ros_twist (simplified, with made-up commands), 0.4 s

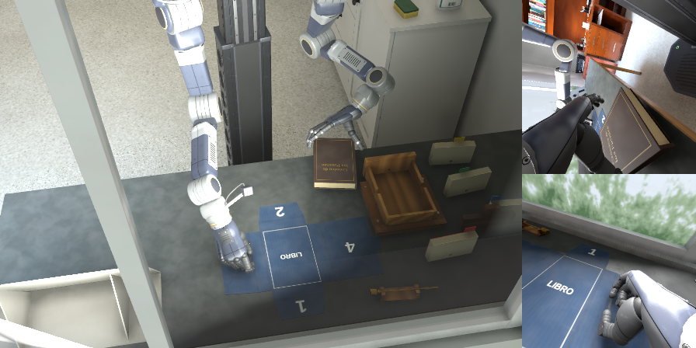R 559 -170 7, 6 42 -91, 99 -14 0, 12, tips 17 27 106, 18 66 108, 6 43 75, -10 40 66, -21 39 60. L 299 166 79, 53 -23 -82, 35 94 -4, 96, tips 15 31 112, 21 -124 113, 4 -125 114, -12 -125 110, -30 -121 88. Base. Camera 1387 -357 1285, -65 17 -74, 28 96 -3

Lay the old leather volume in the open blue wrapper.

right_twist: {linear: {x: -0.001, y: -0.002, z: -0.028}, angular: {x: 0.00, y: 0.00, z: 0.00}}
right_gripper: {position: 0.012}
right_thumb: {thumb_x: 0.000, thumb_y: 0.000, thumb_z: 0.000}
right_index: {index_x: 0.000, index_y: 0.000, index_z: 0.000}
right_middle: {middle_x: 0.000, middle_y: 0.000, middle_z: 0.000}
right_ring: {ring_x: 0.000, ring_y: 0.000, ring_z: 0.000}
right_little: {little_x: 0.000, little_y: 0.000, little_z: 0.000}
left_twist: {linear: {x: 0.045, y: -0.017, z: -0.068}, angular: {x: 0.00, y: 0.00, z: 0.00}}
left_gripper: {position: 0.096}
left_thumb: {thumb_x: 0.000, thumb_y: 0.000, thumb_z: 0.000}
left_index: {index_x: 0.000, index_y: 0.000, index_z: 0.000}
left_middle: {middle_x: 0.000, middle_y: 0.000, middle_z: 0.000}
left_ring: {ring_x: 0.000, ring_y: 0.000, ring_z: 0.000}
left_little: {little_x: 0.000, little_y: 0.000, little_z: 0.000}
cmd_vel: {linear: {x: 0.000, y: 0.000}, angular: {z: 0.000}}
